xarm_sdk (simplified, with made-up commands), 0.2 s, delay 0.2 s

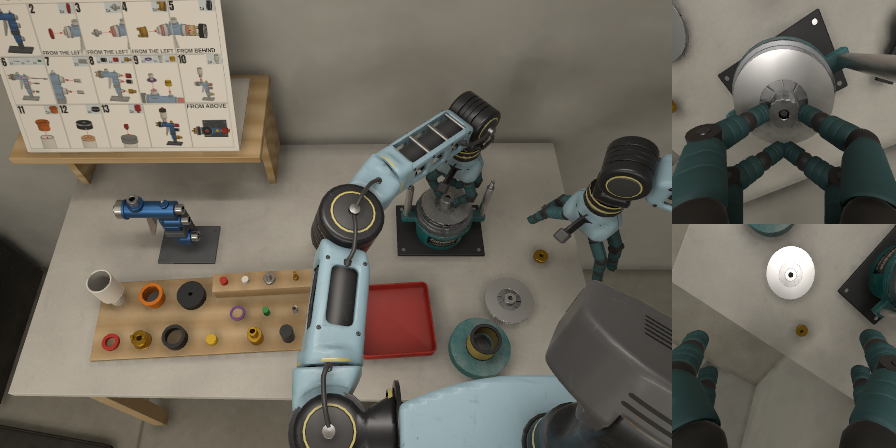R 413 -169 215, 0 0 -100, 79 61 0, 112, tips 19 -72 128, 19 72 127, -19 72 128, -19 -72 128. L 569 13 143, 0 0 -100, 51 86 0, 20, tips 19 18 130, 19 -18 131, -19 -5 126, -19 5 126. Base. Camera -10 200 1032, 49 5 -87, 2 -100 -4
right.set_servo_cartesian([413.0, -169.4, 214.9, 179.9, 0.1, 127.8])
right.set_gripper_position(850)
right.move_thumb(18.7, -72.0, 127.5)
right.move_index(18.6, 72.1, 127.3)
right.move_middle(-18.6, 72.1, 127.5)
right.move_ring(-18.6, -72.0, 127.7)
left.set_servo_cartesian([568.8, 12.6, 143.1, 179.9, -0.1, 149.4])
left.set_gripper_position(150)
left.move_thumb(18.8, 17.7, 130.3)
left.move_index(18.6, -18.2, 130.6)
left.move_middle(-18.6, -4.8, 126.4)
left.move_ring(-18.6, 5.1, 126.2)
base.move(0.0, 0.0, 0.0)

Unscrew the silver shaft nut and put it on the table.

right.set_servo_cartesian([412.7, -169.2, 214.9, 179.9, 0.1, 127.8])
right.set_gripper_position(847)
right.move_thumb(18.9, -71.8, 127.8)
right.move_index(18.6, 71.9, 127.4)
right.move_middle(-18.6, 71.9, 127.7)
right.move_ring(-18.6, -72.4, 127.4)
left.set_servo_cartesian([568.2, 25.7, 143.4, 180.1, 0.0, 191.8])
left.set_gripper_position(39)
left.move_thumb(18.8, 10.6, 128.3)
left.move_index(18.6, -6.3, 126.6)
left.move_middle(-18.6, 2.2, 123.4)
left.move_ring(-18.6, -1.9, 123.2)
base.move(-0.1, 0.0, 0.0)
